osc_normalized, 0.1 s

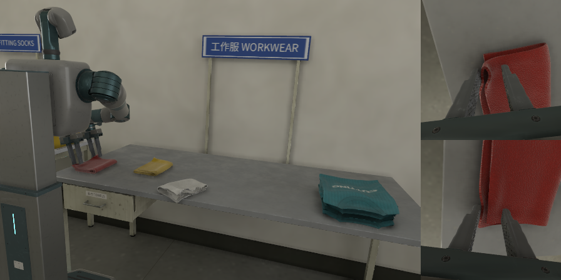R 401 208 846, 0 -24 -97, 1 -97 24, 38. L 573 207 844, 0 -24 -97, 0 -97 24, 38. Base. Camera -934 -965 1375, 94 26 -22, 28 -96 5

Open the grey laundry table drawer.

[0.000, 0.041, 0.007, 0.084, 0.000, -0.001, 0.35, -0.001, 0.041, 0.011, 0.089, 0.001, 0.001, 0.34, 0.000, 0.000, 0.000]
